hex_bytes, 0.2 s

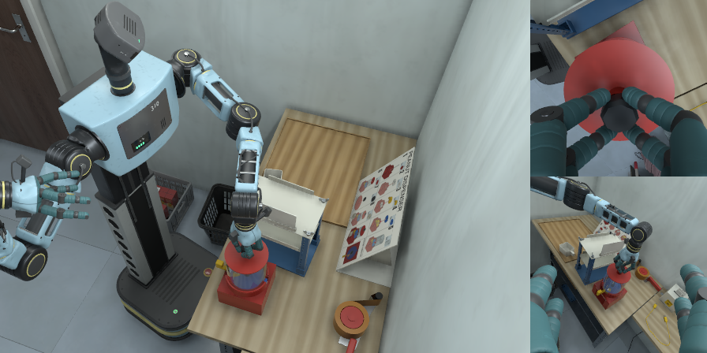R -407 858 629, 85 41 33, 48 -33 -82, 112, tips 19 -66 131, 19 66 131, -19 66 131, -19 -66 131. L -35 1202 692, 0 100 1, 66 1 -75, 10, tips 21 11 128, 19 -15 131, -19 -8 129, -19 12 129. Base. Camera 1480, 1 78 62, 100 -2 0

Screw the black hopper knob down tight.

8008008008008008000008008008008008008008008008008008008007FC801803800800800B947F586281C80079081F80078482280087381F800800800
